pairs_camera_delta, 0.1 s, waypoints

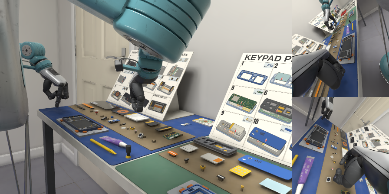R -29 45 694, -4 98 19, -23 -20 95, 6, tips 17 31 106, 18 62 108, 6 43 75. L -337 26 877, -3 98 19, -97 -8 22, 0, tips 21 -44 80, 17 -48 124, 6 -44 75. Base. Camera 252, 4 -98 -19

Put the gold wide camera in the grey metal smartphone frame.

R: position x=-1 y=+2 z=+11 rotation rx=+0.3 ry=-5.4 rz=-1.1 grip=+1 thumb thumb_x=+0 thumb_y=-1 thumb_z=+1 index index_x=+0 index_y=+0 index_z=+0 middle middle_x=+0 middle_y=+0 middle_z=+0 | L: position x=-4 y=+3 z=-2 rotation rx=+0.0 ry=+2.0 rz=+0.4 thumb thumb_x=+0 thumb_y=+0 thumb_z=+0 index index_x=+0 index_y=-1 index_z=+0 middle middle_x=+0 middle_y=+0 middle_z=+1 | base forward=+0 left=+0 turn_left=+0.0
